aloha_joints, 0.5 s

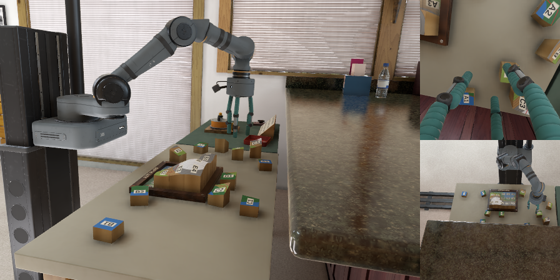R joints 17 -53 42 67 -24 85 -47, 574 213 120, -1 0 -100, -84 54 1, 66. Torso joints 678. Base. Camera 726 -951 361, -21 95 -23, 97 22 4
[0.304, -0.921, 0.734, 1.166, -0.425, 1.484, -0.813, 0.52, 0.678, 0.000, 0.000, 0.000]

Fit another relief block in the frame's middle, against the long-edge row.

[-0.176, -0.439, 0.995, 0.678, -0.549, 1.770, -1.598, 0.52, 0.678, 0.000, 0.000, 0.000]
